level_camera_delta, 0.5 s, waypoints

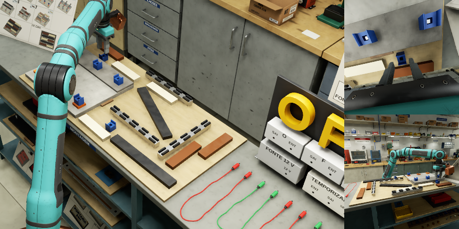R -244 1185 1773, 0 100 0, -69 0 72, 39. Camera 2119, 3 66 75, 100 -5 0

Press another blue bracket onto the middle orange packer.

R500535500500500500500
